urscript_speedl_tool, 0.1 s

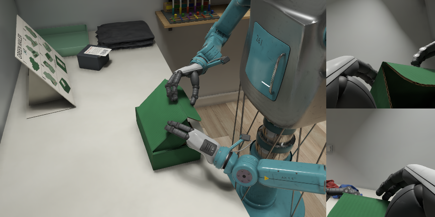R 58 541 728, -10 59 -80, -85 -47 -24, 53, tips 16 12 124, 21 80 126, 4 80 125. L 45 596 637, -56 34 76, 68 71 19, 76, tips 15 -1 124, 21 -92 126, 4 -92 125. Base. Camera 722, -1 62 78, 100 1 0

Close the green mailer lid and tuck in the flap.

speedl(in_tool([0.000, 0.000, 0.000, 0.00, 0.00, 0.00]), a=5) # right
rq_move(115) # right
set_thumb([0.000, 0.000, 0.000]) # right
set_index([0.000, 0.000, 0.000]) # right
set_middle([0.000, 0.000, 0.000]) # right
speedl(in_tool([-0.031, 0.007, -0.073, 0.00, 0.00, 0.00]), a=5) # left
rq_move(53) # left
set_thumb([0.000, 0.000, 0.000]) # left
set_index([0.000, 0.000, 0.000]) # left
set_middle([0.000, 0.000, 0.000]) # left
set_base([0.000, 0.000, 0.00])
